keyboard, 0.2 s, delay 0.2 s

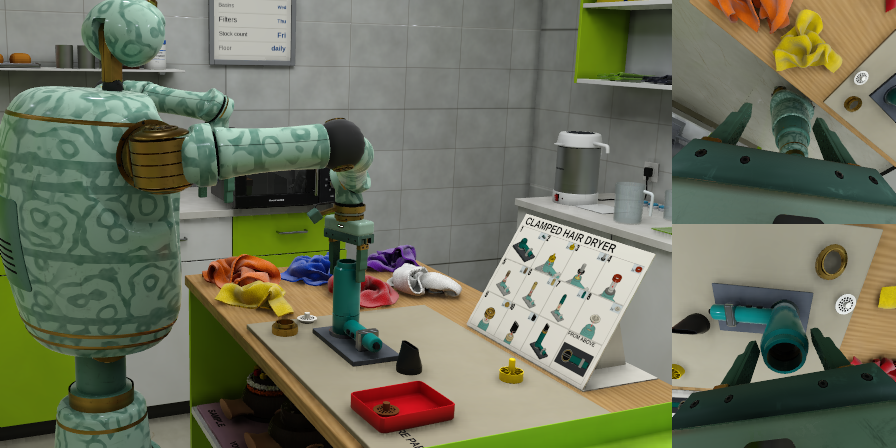R 37 483 1791, 0 100 0, -67 0 75, 72. L -281 361 2024, 0 100 0, 74 0 -67, 86. Base. Camera 647, 1 21 98, 100 -3 0

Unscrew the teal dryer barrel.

R> e22
